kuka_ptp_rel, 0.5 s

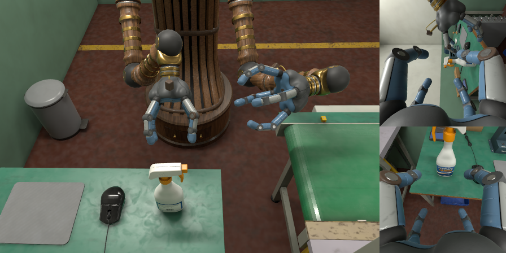R joints -3 45 -25 105 -3 -100 157, 848 -3 122, 77 3 -64, -39 -76 -51, 142, tips 0 -80 179, 81 0 179, 0 81 179, -81 0 179. L joints 7 45 21 89 81 -101 -5, 807 218 229, 34 -94 1, -66 -25 -71, 100, tips 0 60 179, 60 0 179, 0 -60 179, -60 0 179. Torso joints 92. Camera 1348 85 801, -62 -4 -78, -3 100 -3

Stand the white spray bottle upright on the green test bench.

R: PTP_REL {A1 -0.19, A2 -0.07, A3 0.06, A4 1.07, A5 -0.17, A6 -1.06, A7 -0.04}
